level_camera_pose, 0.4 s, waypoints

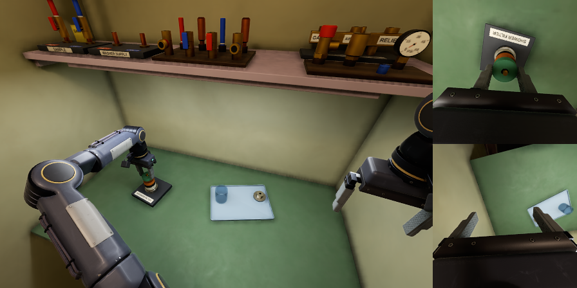R 308 326 195, 0 100 0, -91 0 41, 110. L -323 614 576, 0 100 0, -94 0 33, 48. Base. Camera 742, 0 60 80, 100 0 0
R577581299500600500409500541110 L419653394500600500406500533048 B500500500

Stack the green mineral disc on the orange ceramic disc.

L419657394500600500406500533045
